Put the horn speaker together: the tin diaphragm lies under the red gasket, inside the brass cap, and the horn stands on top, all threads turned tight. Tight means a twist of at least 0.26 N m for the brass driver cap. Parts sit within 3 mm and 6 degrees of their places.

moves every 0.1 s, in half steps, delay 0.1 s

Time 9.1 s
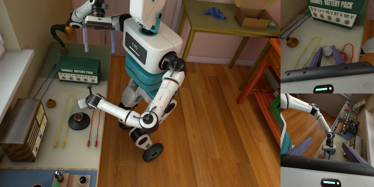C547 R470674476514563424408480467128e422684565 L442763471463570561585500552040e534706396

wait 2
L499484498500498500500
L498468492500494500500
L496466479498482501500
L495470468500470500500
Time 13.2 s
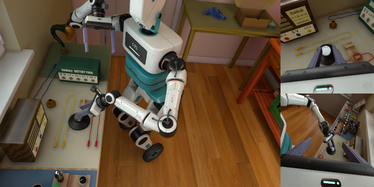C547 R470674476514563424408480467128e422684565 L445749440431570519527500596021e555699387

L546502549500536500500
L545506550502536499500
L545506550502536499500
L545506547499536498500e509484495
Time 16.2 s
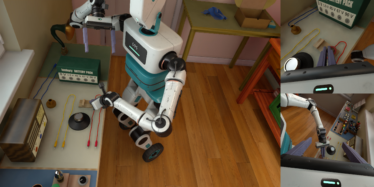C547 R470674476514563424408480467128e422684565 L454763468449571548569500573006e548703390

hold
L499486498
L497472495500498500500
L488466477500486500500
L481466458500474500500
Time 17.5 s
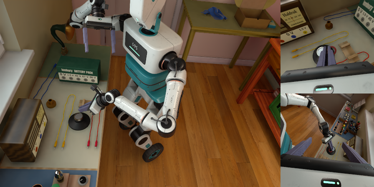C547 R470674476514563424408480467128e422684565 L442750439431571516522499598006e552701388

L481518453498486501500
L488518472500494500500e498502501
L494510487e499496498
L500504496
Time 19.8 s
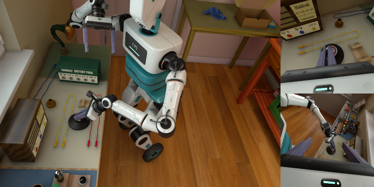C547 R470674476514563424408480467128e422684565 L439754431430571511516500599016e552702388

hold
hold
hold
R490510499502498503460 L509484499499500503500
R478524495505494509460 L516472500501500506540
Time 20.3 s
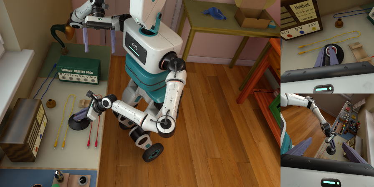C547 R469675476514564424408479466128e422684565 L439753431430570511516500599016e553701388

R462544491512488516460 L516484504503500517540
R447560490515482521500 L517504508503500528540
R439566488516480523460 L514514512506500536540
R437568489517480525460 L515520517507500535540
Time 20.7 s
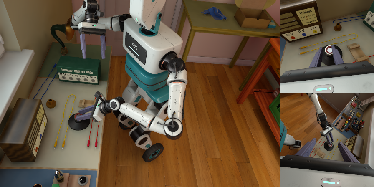C547 R458687474513573433417471452088e423689566 L443752433417555513515500599056e565708389

R435568490517478525460 L512518516504500526540e557572536
R437568489518478522500 L507512507501500518540e547568542
R437568489518478522500 L503506501501500509540e528540527
R436568487518476522500 L501502497499500503528
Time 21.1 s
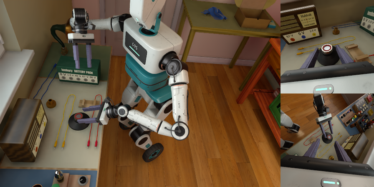C547 R444702471510583446433466434048e423693565 L445755435411542514516500599094e574720396

R434568488519474519500
R435566490519474519500 L500502500
R437566489519474519500
R437566489519474516500
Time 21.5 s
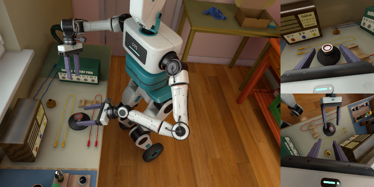C547 R430717469508592461453469418048e423694560 L445755435410542514515501599100e574721396

R437566489518474515500
R437564489518472515500
R437564489518472515500
R434564488519472512500
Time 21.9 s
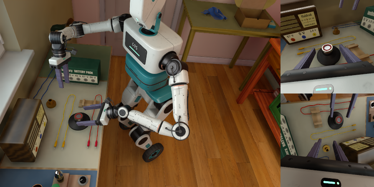C547 R416732466505597476475478406048e424694551 L445755435410542514515500599100e574721396

R434564488519472512500
R437564489518472510500
R439562488520472509500
R442556489519474507500
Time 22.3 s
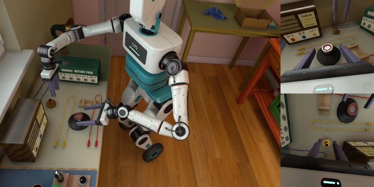C547 R401747464503600493497493400048e426692538 L445755435410542514515500599100e574721396

R454542490513480506500
R471526494508486505500
R486512497
R496502498
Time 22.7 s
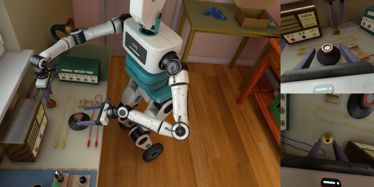C547 R394754463500600500509500400048e429691529 L445755435410542514515500599100e574721396

hold
hold
hold
R502510499 L492510502
R502524499 L483520503e490528518
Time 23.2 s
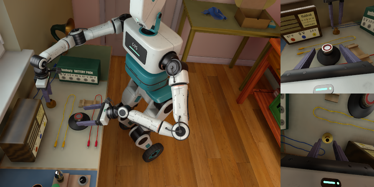C547 R394754463500600500508500400048e429691530 L445755435410542514515500599100e574721396

R501536497 L479528504e491538527
R502540499 L480532503e489536528
R502536499 L488532503e495528522
R500526500 L494528501e500522519
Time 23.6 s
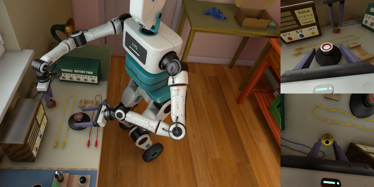C547 R395762462500600500508500400048e430695529 L441762436411542514516500599100e572729402

R500514500 L497522499e503518517
R500504500 L500522500e504514514
L502524499e501508506
hold
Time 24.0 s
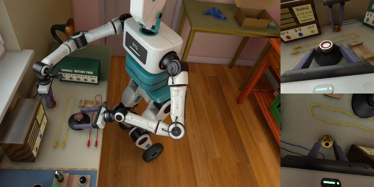C547 R395764462500600500508500400048e430696529 L440763436409540514515501599101e573731405

hold
R497500499500500500467
hold
hold
R499502498
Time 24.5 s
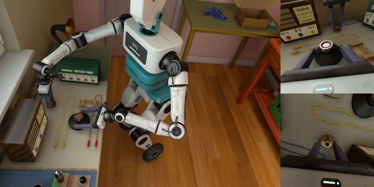C547 R395764463500600500508500400027e430696529 L440764436409540514515501599101e573732405

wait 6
R499504498
hold
hold
R499488498
R501470497500496500500
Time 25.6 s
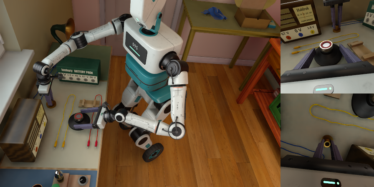C547 R395764462500600500508500400025e430695529 L440764436409540514515501599101e573732405

R515452498500486500500
R533446496502476499500
R544458492502468499500
R550478490501464497500
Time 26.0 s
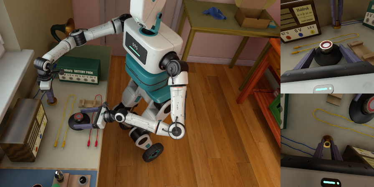C547 R400753462499600500522500402025e428692531 L440764436409540514515501599101e573732405

R557488482501464497500
R562490471502464499500
R569488456500464500500
R573486444499464498500e521500454
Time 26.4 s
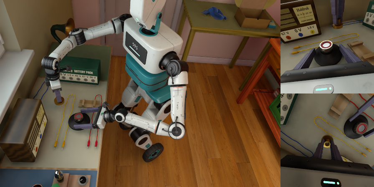C547 R414750457500600500548500412025e429692529 L440764436409540514515501599101e573732405

R575484438499464498500
R569486439500464500500
R562490444500464500500
R554500451500464500500
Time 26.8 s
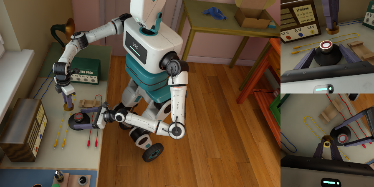C547 R430747444500600500571500429025e436690516 L440764436409540514515501599101e573731405

R546510460500464500500
R538516470500468500500
R524518481499476498500
R513516490499484498500
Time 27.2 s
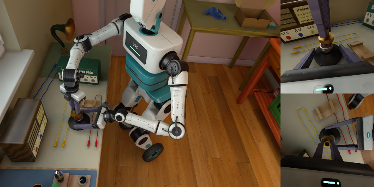C547 R440749436500600500587500450025e441690510 L440764436409540514515501599101e573731405

R506508494500492500500
hold
hold
R497502502
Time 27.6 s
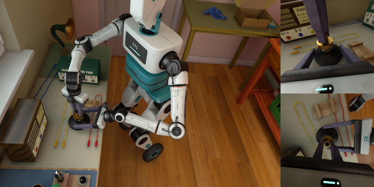C547 R442750435500600500589500455025e441690510 L440764436409540514515501599101e573731405

hold
hold
R500502500
R499506503
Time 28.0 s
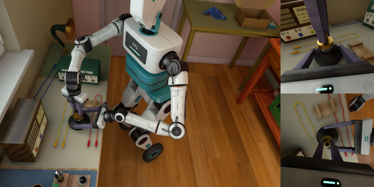C547 R442750435500600500589500454025e441690510 L440764436409540514515501599101e573731405

R498508501
R499510498
R499512498
R499512498
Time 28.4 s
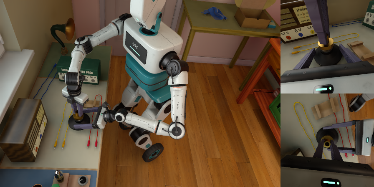C547 R442752436500600500589500454025e441691510 L440764436409540514515501599101e573731405

hold
hold
R497504499500524500500
R498504501500550500500
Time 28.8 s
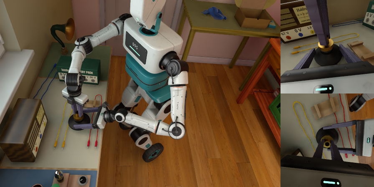C547 R442753435500600500585500448025e441692510 L440764436409540514515501599101e573731405

R498504501500576500500
R498504501500594500500e504518500
R498504501500602500500
R498504501500604500500
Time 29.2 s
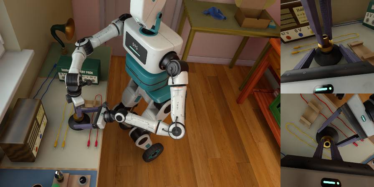C547 R442753435500600500535500406025e442694510 L440764436409540514515501599101e573732405

R498504501500602500500
R498504501500602500500
R498504501500604500500
R498504501500604500500
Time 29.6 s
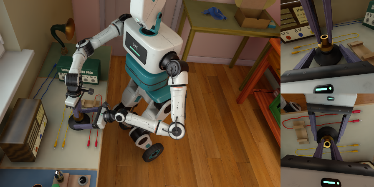C547 R442753435500600500459500409025e443696509 L440764436409540514515501599101e573732405

R498504501500604500500e507520503
R498504501500604500500
R498504501500604500500
R498504501500602500500
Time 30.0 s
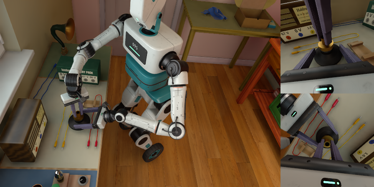C547 R442753435500600500406500465025e444698509 L440764436409540514515501599101e573732405

R499504503500602500500
R499504503500604500500e509520499
R499504503500604500500
R499504503500602500500e499506503
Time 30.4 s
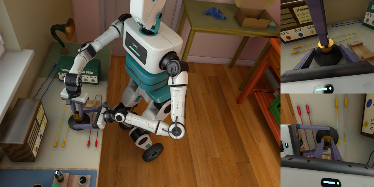C547 R441753435500600500409500542025e446701508 L440764436409540514516501599101e573731405

R499504503500602500500
R501504502500604500500
R501504502500604500500e498502501
R501504502500602500500
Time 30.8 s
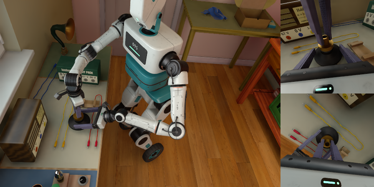C547 R441753435500600500465500594025e446702508 L440764436409540514516501599101e573732405

R501504502500602500500e497498499
R500504500500604500500
R500504500500604500500
R500504500500602500500e498500501
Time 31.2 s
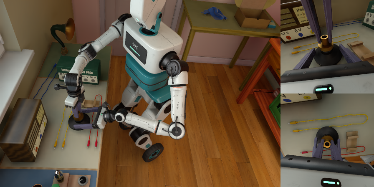C547 R441753435500600500542500591025e447702508 L440764436409540514516501599101e573731405

R500504500500602500500
R500504500500600500500
R500504500500582500500
R500504500500562500500
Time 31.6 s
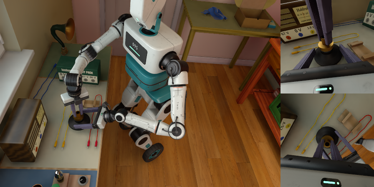C547 R441753435500600500592500540025e447703508 L440764436409540514516501599101e573732405

R500504500500534500500
hold
hold
R499504498500500500515
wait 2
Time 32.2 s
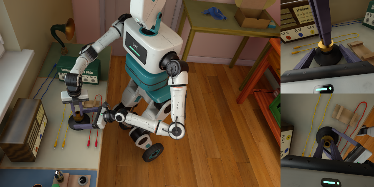C547 R441753435500600500597500525025e447704508 L440764436409540514516501599101e573732405

hold
hold
hold
R497502499500496500500
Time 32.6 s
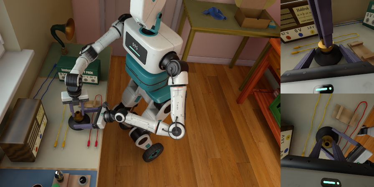C547 R442753435500600500597500526040e447704508 L440764436409540514516501599101e573732405

R497502499500474500500
R497500499500448500500
R500500500500422500500
R500502500500404500500
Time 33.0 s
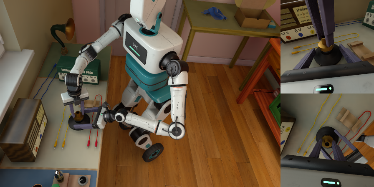C547 R442753436499600500580500559040e446702509 L440764436409540514516501599101e573732405

R497502499502396499500
R497502499502394499500
R499502498499394498500
R499502498499392498500
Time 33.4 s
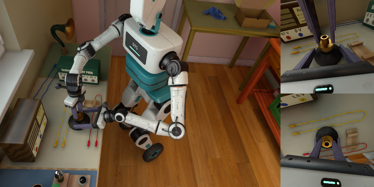C547 R441753436500600500513500599040e444699509 L440764436409540514516501599101e573732405

R499502498500392500500e496492500
R499500498500394500500
R499502498500394500500
R497502499500394500500
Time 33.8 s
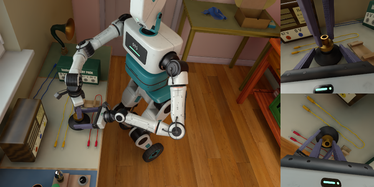C547 R442753435500600500436500577040e443696510 L440764436409540514516501599101e573732405

R497502499500394500500
R497502499500392500500
R499502498502392499500
R499500498502394499500
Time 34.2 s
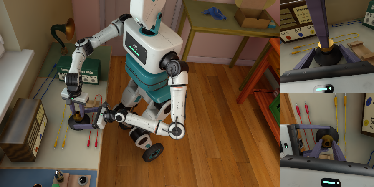C547 R441753435500600500400500504040e442693510 L440764436409540514516501599101e573732405

R500502500500394500500e497494499
R498502501500394500500
R497502499500394500500
R497502499500394500500
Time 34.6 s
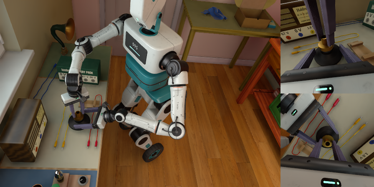C547 R441753435500600500428500430040e441691510 L440764436409540514516501599101e573731405

R499502498502392499500
R499502498502392499500
R499502498500394500500e498498501
R497502499500394500500
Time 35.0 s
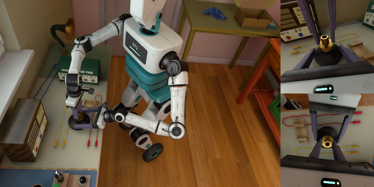C547 R441753435500600500503500400040e440690511 L440764436409540514516501599101e573732405

R499502498502394499500
R497500499502394499500
R500502500500392500500
R497502499500396500475
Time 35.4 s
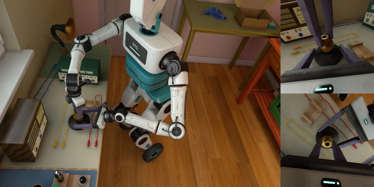C547 R441753436500600500575500434040e440688511 L440764436409540514516501599101e573732405

R499502498500414500500
R499502498500438500500
R497502499500468500500
R497500499502498499500
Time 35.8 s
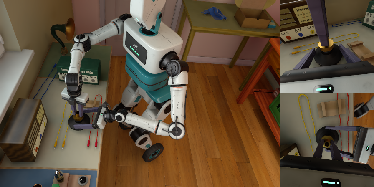C547 R442753435500600500597500476025e440687511 L440764436409540514516501599101e573732405

R497500499502528499500
R497500499500552500500
R497500499500578500500e503514501
R497502499500598500500
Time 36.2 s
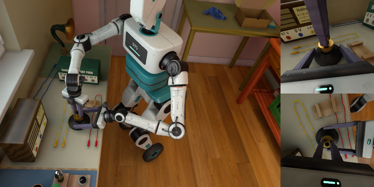C547 R442753435500600500582500442025e440689510 L440764436409540514516501599101e573731405

R497502499500604500500
R497502499500606500500
R497502499500606500500
R496502500500606500500
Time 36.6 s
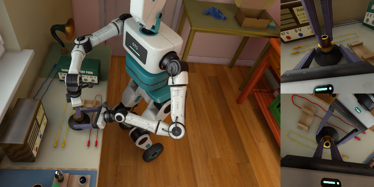C547 R442753435500600500514500401025e441690510 L440764436409540514516501599101e573731405

R497502502500608500500
R497502502500608500500
R497502502500606500500
R497502502500606500500
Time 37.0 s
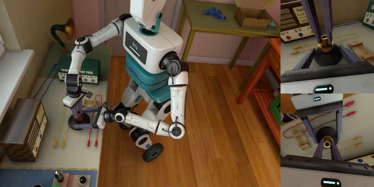C547 R442754435500600500437500422025e441691510 L440764436409540514516501599101e573731405

R497502502500606500500
R497502502500606500500e502516503
R498502504500606500500
R498502504500606500500
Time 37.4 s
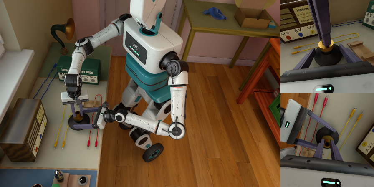C547 R441754435500600500400500492025e442694510 L440764436409540514516501599101e573732405

R499502503500606500500
R499502503500608500500
R499502503500608500500
R499502503500606500500
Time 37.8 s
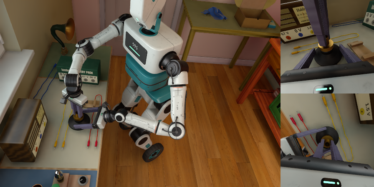C547 R441754435500600500427500568025e443696510 L440764436409540514516501599101e573731405

R499502503500606500500
R501502502500606500500e506518499
R501502502500606500500
R501502502500606500500
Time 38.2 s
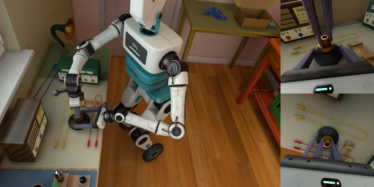C547 R441754435500600500500500600025e444699509 L440764436409540514516501599101e573732405

R501502502500606500500
R501502502500606500500
R500502500500606500500
R500502500500602500500e513518494
